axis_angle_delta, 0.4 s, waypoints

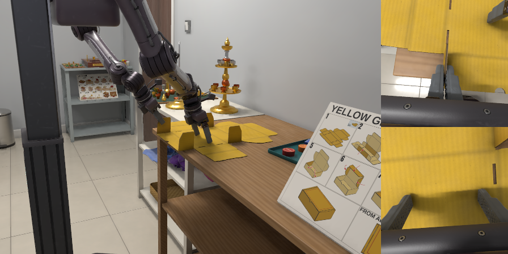R 492 50 17, 35 0 -94, -1 -100 0, 99. L 366 192 58, 56 1 -83, 1 -100 -1, 2. Base. Camera -161 -1137 456, 43 86 -28, 90 -44 2

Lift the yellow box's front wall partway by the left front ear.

right position: -0.1 -0.1 -1.1; rotation: -0.96 0.28 0.03 1.2; gripper: 10.0
left position: 3.4 -0.2 1.3; rotation: -0.06 1.00 -0.03 7.3; gripper: 0.1
base: 0.0 0.0 0.0
